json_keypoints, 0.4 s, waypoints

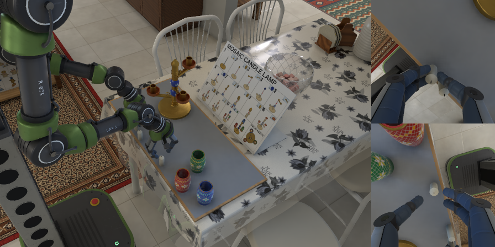R 385 -180 856, 0 0 -100, -98 18 0, 35, tips 0 -26 146, 12 26 147, -12 26 147. L 382 26 827, 0 0 -100, 70 -71 -1, 10, tips 0 14 145, 12 -13 147, -12 -13 147. Base. Camera -29 -922 1892, 40 57 -72, 84 -54 3
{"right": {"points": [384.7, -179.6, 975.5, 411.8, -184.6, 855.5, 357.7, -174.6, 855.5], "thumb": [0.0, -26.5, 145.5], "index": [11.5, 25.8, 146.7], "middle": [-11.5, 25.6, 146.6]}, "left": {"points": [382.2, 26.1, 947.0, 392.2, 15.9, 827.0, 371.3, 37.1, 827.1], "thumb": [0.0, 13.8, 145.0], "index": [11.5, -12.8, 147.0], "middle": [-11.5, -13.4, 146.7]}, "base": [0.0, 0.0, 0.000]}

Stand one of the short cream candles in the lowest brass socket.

{"right": {"points": [383.6, -179.7, 976.6, 410.3, -184.5, 856.6, 357.1, -174.2, 856.6], "thumb": [0.0, -26.1, 145.5], "index": [11.5, 26.5, 146.0], "middle": [-11.5, 25.1, 146.5]}, "left": {"points": [395.8, 29.6, 1027.0, 402.6, 22.4, 907.0, 388.6, 36.6, 907.1], "thumb": [0.0, 3.3, 140.9], "index": [11.5, -2.8, 143.1], "middle": [-11.5, -4.6, 142.9]}, "base": [-0.8, -0.1, 0.000]}
